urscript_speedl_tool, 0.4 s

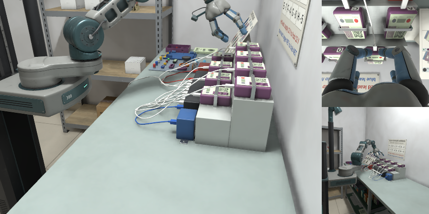R 286 245 1194, 49 86 -13, 76 -35 54, 88, tips 0 -24 157, 25 0 157, 0 83 157, -87 0 157. Base. Camera 1276, 0 44 90, 100 1 0

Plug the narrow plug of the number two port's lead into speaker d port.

speedl(in_tool([-0.001, -0.001, -0.015, 0.04, 0.07, 0.00]), a=5)
rq_move(115)
set_thumb([0.000, 0.000, 0.000])
set_index([0.000, 0.000, 0.000])
set_middle([0.000, 0.000, 0.000])
set_ring([0.000, 0.000, 0.000])
set_base([0.000, 0.000, 0.000])
